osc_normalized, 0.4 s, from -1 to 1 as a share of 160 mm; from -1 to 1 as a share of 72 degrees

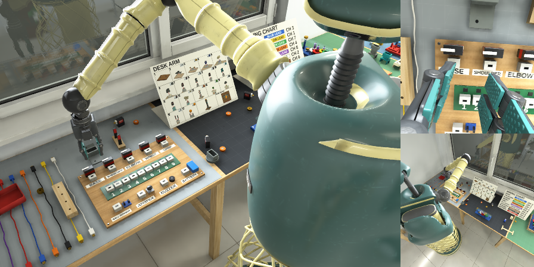R 713 -370 156, -1 -1 -100, -94 -35 1, 42. Base. Camera 350 525 1017, -4 -75 -66, -100 5 0

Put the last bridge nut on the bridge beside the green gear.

[-0.009, -0.013, -0.004, 0.000, 0.000, 0.000, 0.24, 0.022, 0.000, 0.010]
